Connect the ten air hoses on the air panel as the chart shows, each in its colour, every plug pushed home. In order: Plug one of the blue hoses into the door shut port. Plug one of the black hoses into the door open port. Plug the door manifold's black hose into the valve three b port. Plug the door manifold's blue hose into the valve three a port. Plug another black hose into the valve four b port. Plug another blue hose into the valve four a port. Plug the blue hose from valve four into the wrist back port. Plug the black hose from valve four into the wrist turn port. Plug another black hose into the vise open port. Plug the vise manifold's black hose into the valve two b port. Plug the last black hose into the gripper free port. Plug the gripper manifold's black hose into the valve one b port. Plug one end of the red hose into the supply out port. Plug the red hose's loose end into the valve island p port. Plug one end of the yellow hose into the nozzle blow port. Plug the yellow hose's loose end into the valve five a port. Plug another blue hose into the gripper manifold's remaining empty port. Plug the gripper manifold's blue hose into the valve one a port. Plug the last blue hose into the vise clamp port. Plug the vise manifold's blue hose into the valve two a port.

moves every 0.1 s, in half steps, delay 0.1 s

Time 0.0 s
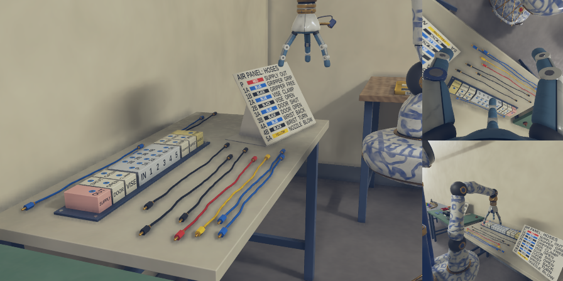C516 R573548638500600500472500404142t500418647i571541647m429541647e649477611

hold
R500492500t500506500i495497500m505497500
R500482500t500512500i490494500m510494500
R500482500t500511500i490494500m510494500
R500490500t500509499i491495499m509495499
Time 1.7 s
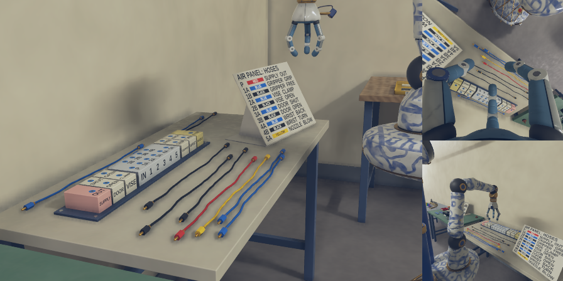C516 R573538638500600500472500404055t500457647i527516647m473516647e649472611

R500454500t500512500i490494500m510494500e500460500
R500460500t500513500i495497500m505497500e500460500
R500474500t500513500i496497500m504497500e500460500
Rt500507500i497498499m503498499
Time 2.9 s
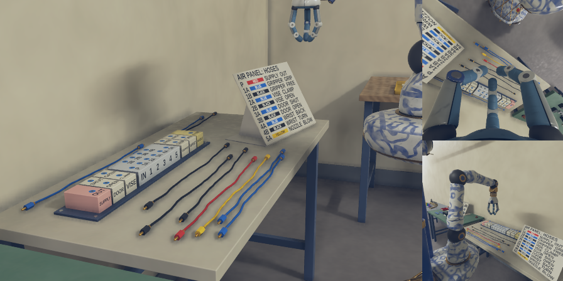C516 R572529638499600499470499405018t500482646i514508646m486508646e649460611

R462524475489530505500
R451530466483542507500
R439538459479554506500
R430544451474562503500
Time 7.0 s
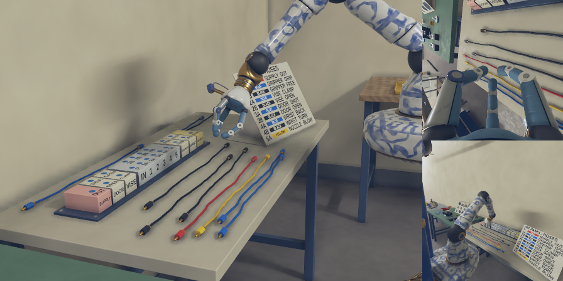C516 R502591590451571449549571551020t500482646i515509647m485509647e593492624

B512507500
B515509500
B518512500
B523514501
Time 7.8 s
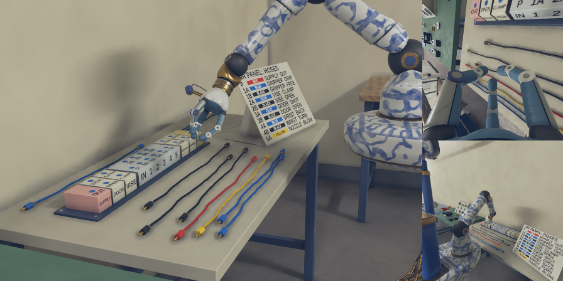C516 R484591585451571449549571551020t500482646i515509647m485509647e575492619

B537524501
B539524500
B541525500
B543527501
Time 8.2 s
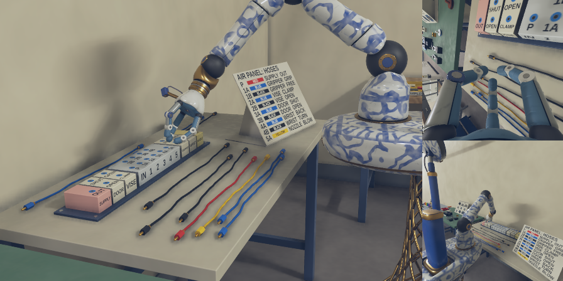C516 R466591579451571449549571551020t500482646i515509647m485509647e557492614

B543527501
B544527500
B545528500
B545528501
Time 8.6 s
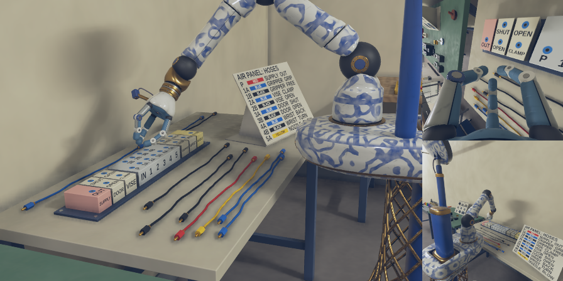C516 R445591573451571449549571551020t500482646i515509647m485509647e536492608

B544527501
B542526501
B541526500
B540525500
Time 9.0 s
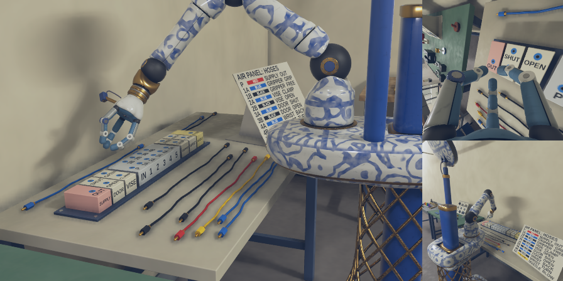C516 R423591567451571449549571551020t500482646i515509647m485509647e514492601

B537523501
B535522501
B533520500
B530518500
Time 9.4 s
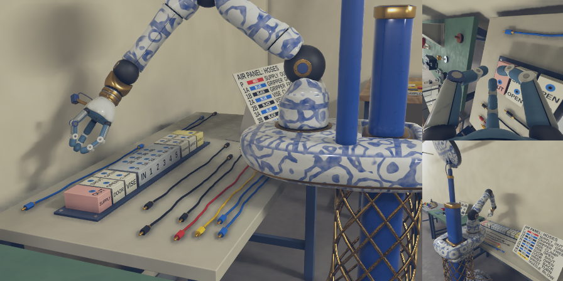C516 R406591562452571449549571551020t500482646i515509647m485509647e495492596

B527516501
B524515501
B519512500
B516510500
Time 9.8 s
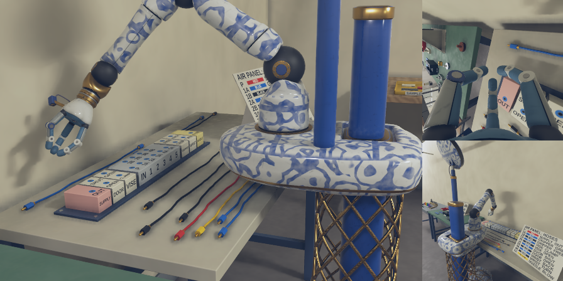C516 R391591557452571449549570551020t500482646i515509647m485509647e481492592

B512507500
B508505500
hold
hold
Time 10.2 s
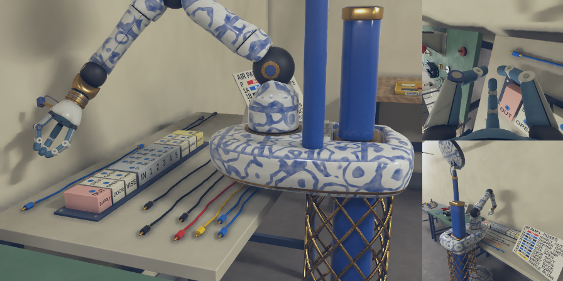C516 R384591555452571449549570551020t500482646i515509647m485509647e475492590

hold
hold
hold
hold
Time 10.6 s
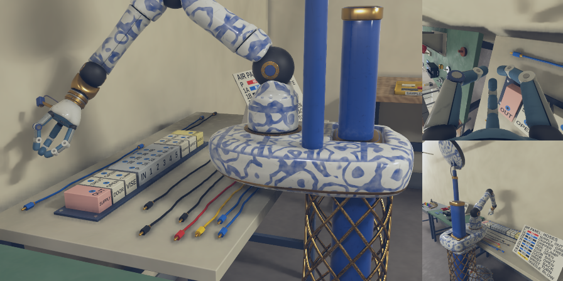C516 R384591555452571449549571551020t500482646i515509647m485509647e475492590

R495526515500502500500t500498500i502501500m498501500
R489556528500504500500
R487572533500506500500
R487576533500508500500
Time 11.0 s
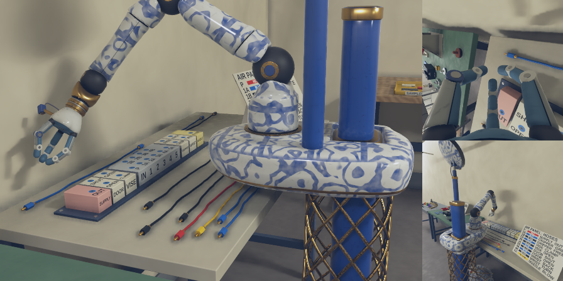C516 R383599559451571450550570550023t500480646i517510647m483510647e473496592

R489572521
R491566514501504502500
R493554505
R497540497
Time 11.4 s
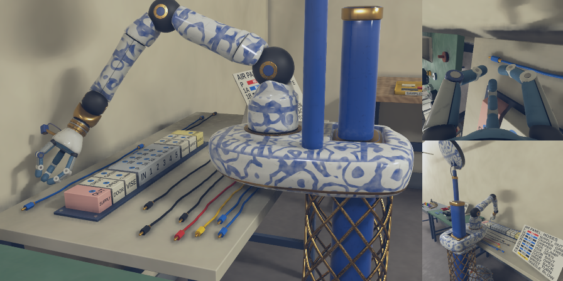C516 R380614563449571451551571549024t500480646i517510647m483510647e467508598

R499522496
hold
R500500500
hold
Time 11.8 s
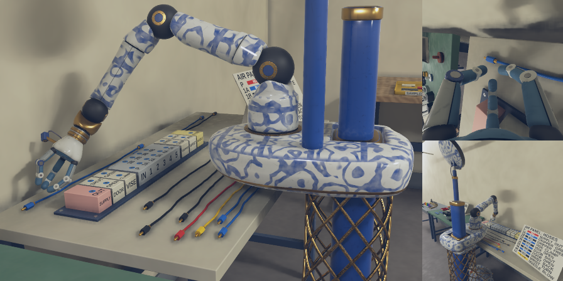C516 R380618563449571452551571549024t500480646i517510647m483510647e465513600

hold
hold
R483508485498498501500
R467518470497494503500
R462524463497492503500
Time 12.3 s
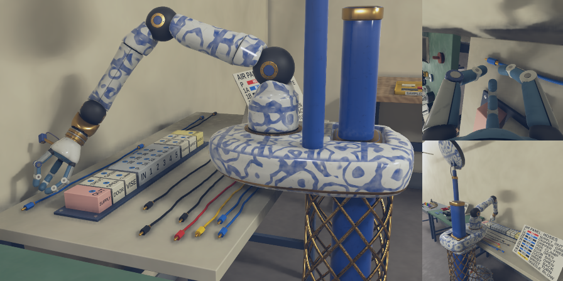C516 R377619560449570450550571549024t500480646i517510647m483510647e465515599

R465524466499492503500
R475524473499496503500
R486522486499496503500
R497514493500494500500
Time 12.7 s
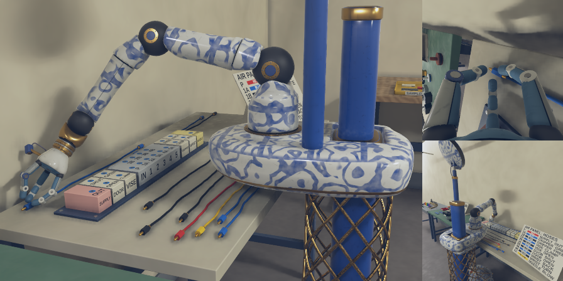C516 R371625554451569447547573550024t500480646i517510647m483510647e460524592

R503506497502490499500
R506502498502488499500
R506498498500488500500
R506498498500488500500
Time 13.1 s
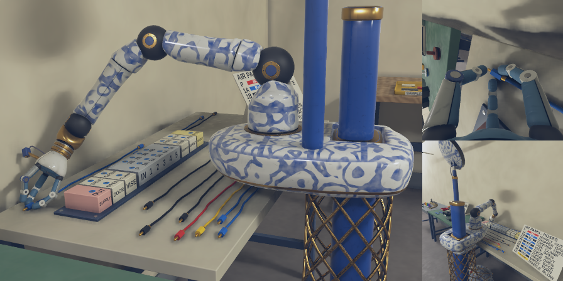C516 R372626553455569444543572554024t500480646i517510647m483510647e459527591

R506500500502488499500
R506500498502488499500
R507500497500488500500
R507500497499488498500
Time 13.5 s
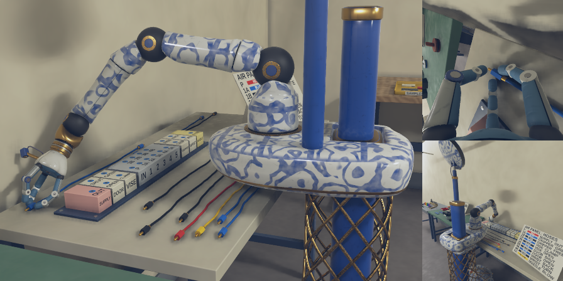C516 R373626552461570440538571559024t500480646i517510647m483510647e458528590

R506500500499486498500
R506500498500486500500
R506500498500488500500
R506500498498488501500
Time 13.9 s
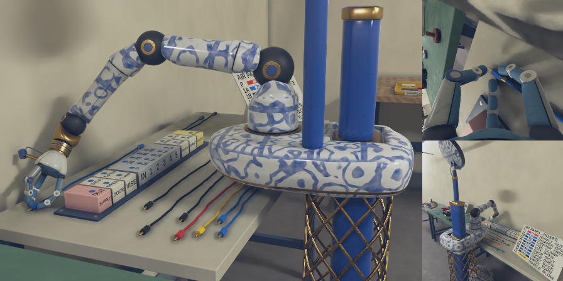C516 R375626552467570437532571562024t500480646i517510647m483510647e458530589

R506500498498488501500
R506498500498488501500
R506498498498486501500
R506500498498486501500
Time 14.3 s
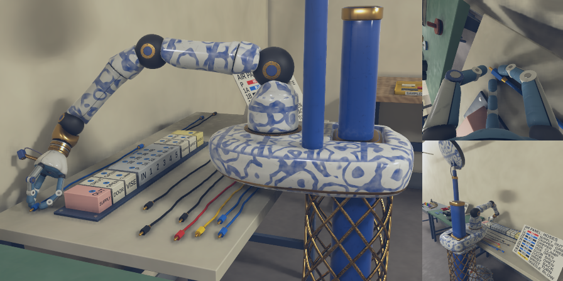C516 R376626551473569433526572564024t500480646i517510647m483510647e457533589

R506502498498488501500
R502504499498490501500
R498508501
R498514501500498500500
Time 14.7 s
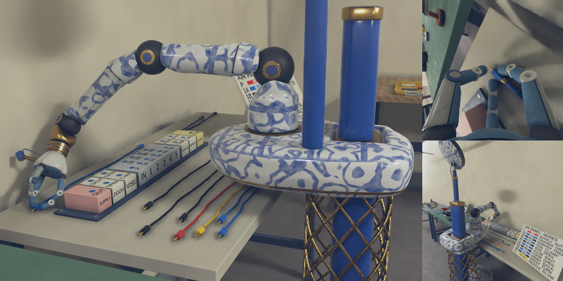C516 R377627551478569430520573565024t500480646i517510647m483510647e457537589

R498518501500498500500
R497518499
Ri501505501
Ri502507502
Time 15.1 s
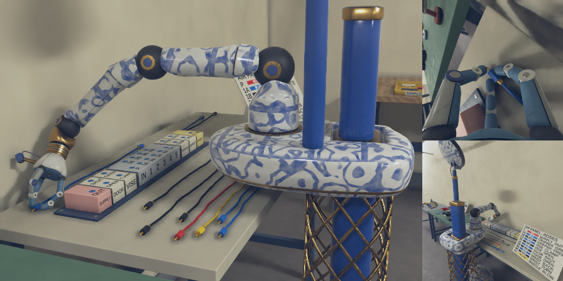C516 R377629552479568430519573566020t500480646i515505645m482504645e457540589

Ri503508503m500506502
Rt500502501i500506503m503506502
Rt500505500i498503502m505504501
Rt500505500m505503501
Rt500506500i499504502m503504501
Rt500504498i496502499m506503498
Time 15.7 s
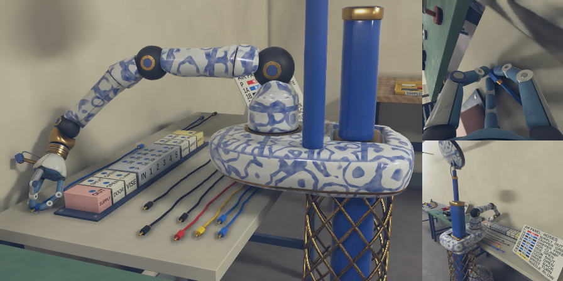C516 R377629552479568430519573566014t500484647i514503645m485503646e457541589

Rt500512493i485496492m517496491
Rt500519488i475491484m526491483
Rt500520487i474490482m528490481
Rt500518489i475492484m526491483
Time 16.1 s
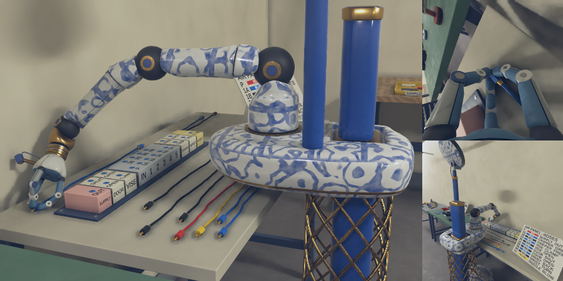C516 R377629551479568430519573565006t500490644i510500643m488500643e457541589

Rt500516491
Rt500515491
hold
Rm525493484
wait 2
R500504500
R500502500
R500498500i475494484
R500494500
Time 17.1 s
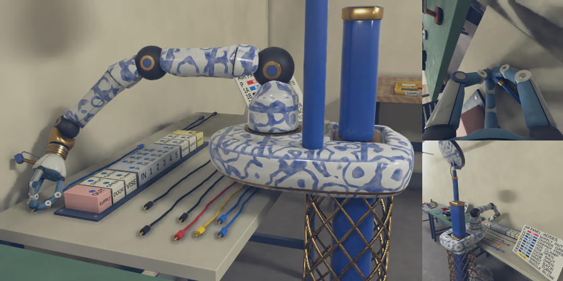C516 R377629551479568430519573566004t500491643i510500643m488501644e457541589

R500480500t500512494i475493483m526492483
R502464499501500502500t500510494i474492482m527491482
R503456501503496507500
R503458501506494510500m527492481
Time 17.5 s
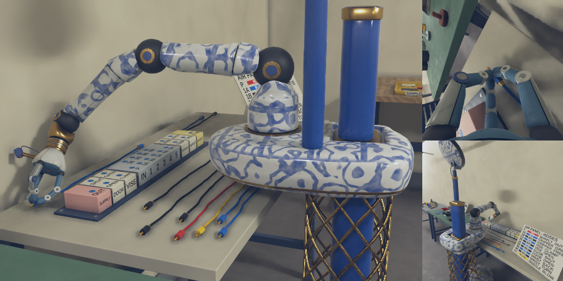C516 R377623551478569431518573566003t500494642i510502644m488501644e457536589

R503474501t500509495i474492481
R500490500501498502500
Rm528492481
Rm528492480
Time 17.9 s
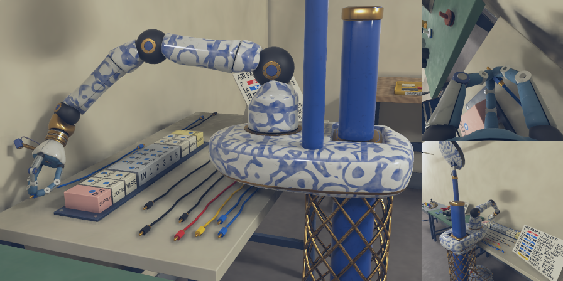C516 R377619551477569431514572568003t500494642i510502644m488501644e458529589

R503496501501498502500t500508495
R504484500506492510500i473492480m528493480
R505470502512488521500
R509466501516484524500m529493480
